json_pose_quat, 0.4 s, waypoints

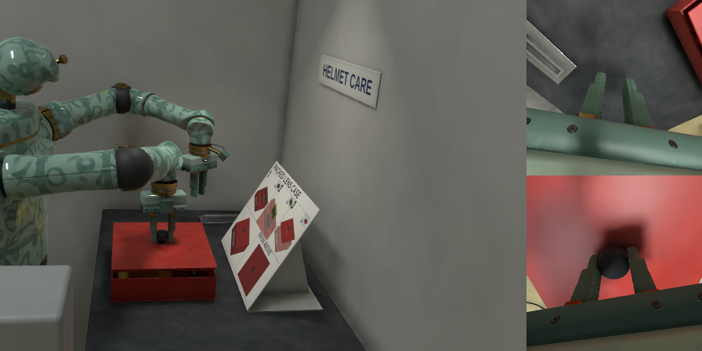R 434 74 108, 2 -5 -100, 95 30 0, 33. L 517 357 143, 2 1 -100, -69 -73 -2, 23. Base. Camera 531 -1320 704, 10 95 -28, 99 -8 9
{"right": {"position": [0.434, 0.074, 0.108], "rotation": [0.021, 0.590, 0.807, -0.016], "gripper": 0.033}, "left": {"position": [0.517, 0.357, 0.143], "rotation": [0.006, -0.929, 0.371, -0.006], "gripper": 0.023}, "base": [0.000, 0.000, 0.000]}

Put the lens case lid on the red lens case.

{"right": {"position": [0.436, 0.073, 0.099], "rotation": [0.019, 0.596, 0.803, -0.014], "gripper": 0.020}, "left": {"position": [0.516, 0.357, 0.143]}}
